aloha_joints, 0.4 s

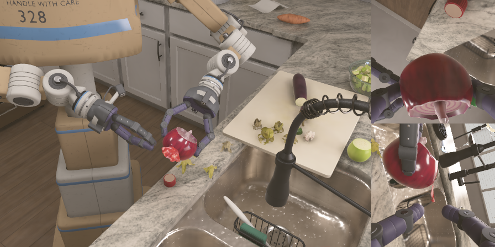R joints 60 0 -85 84 -14 -31 92, 430 201 168, 45 79 -42, 55 13 83, 20, tips 0 -18 146, 0 18 147. L joints -14 44 13 123 -51 -9 -7, 398 277 137, 68 -58 -46, 36 80 -47, 72, tips 0 48 146, 0 -40 146. Torso joints 634. Camera 1038 187 696, -78 12 -62, 16 99 0
[-0.238, 0.773, 0.227, 2.141, -0.888, -0.162, -0.126, 0.57, 0.000, 0.048, 0.146, 0.000, -0.040, 0.146, 1.043, -0.005, -1.479, 1.471, -0.242, -0.546, 1.603, 0.16, 0.000, -0.018, 0.146, 0.000, 0.018, 0.147, 0.634]

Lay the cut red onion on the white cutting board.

[-0.239, 0.773, 0.228, 2.143, -0.888, -0.162, -0.125, 0.45, 0.000, 0.010, 0.137, 0.000, 0.011, 0.126, 1.046, -0.140, -1.481, 1.246, -0.237, -0.475, 1.575, 0.16, 0.000, -0.018, 0.146, 0.000, 0.018, 0.147, 0.634]
